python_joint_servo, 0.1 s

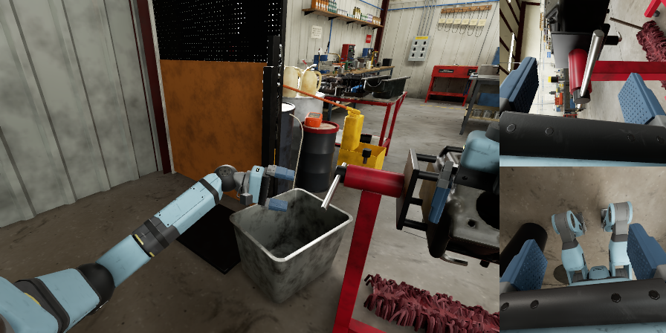R joints 105 17 -84 98 -74 98 -97, 511 -3 1033, 0 0 -100, 0 -100 0, 94. L joints 28 43 -10 91 114 -59 -155, 669 371 873, 47 -87 -12, 1 15 -99, 94. Torso joints 116. Camera 138 59 1221, 70 58 -41, 64 -77 0
right.servo_j([1.841, 0.305, -1.463, 1.711, -1.286, 1.717, -1.700])
right.gripper.move(0.094)
left.servo_j([0.480, 0.743, -0.183, 1.587, 1.981, -1.029, -2.706])
left.gripper.move(0.094)
torso.move(0.116)

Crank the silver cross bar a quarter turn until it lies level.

left.servo_j([0.479, 0.749, -0.180, 1.587, 1.989, -1.033, -2.707])
